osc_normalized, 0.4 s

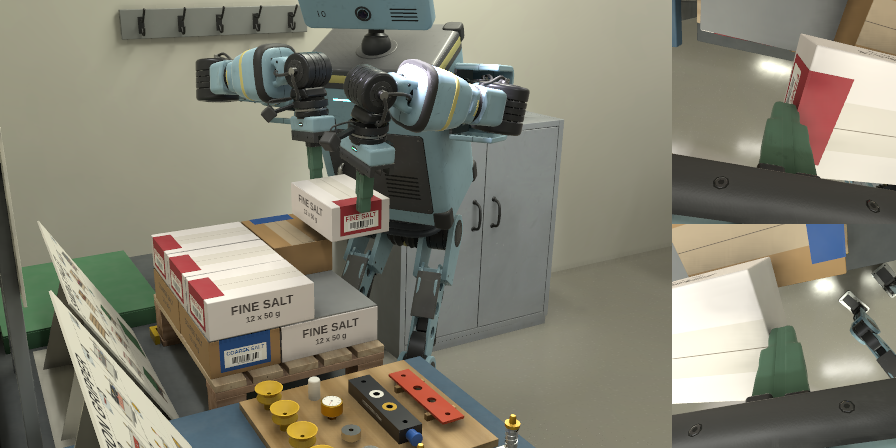R 498 55 1075, 7 11 -99, -59 -80 -13, 0. L 611 212 1069, -8 -10 -99, -58 -80 12, 0. Base. Camera 1763 759 1453, -84 -44 -31, -46 89 -1

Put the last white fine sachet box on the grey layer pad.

[0.000, 0.000, 0.000, 0.000, 0.000, 0.000, 1.00, 0.000, 0.000, 0.000, 0.000, 0.000, 0.000, 1.00, 0.321, 0.162, 0.000]
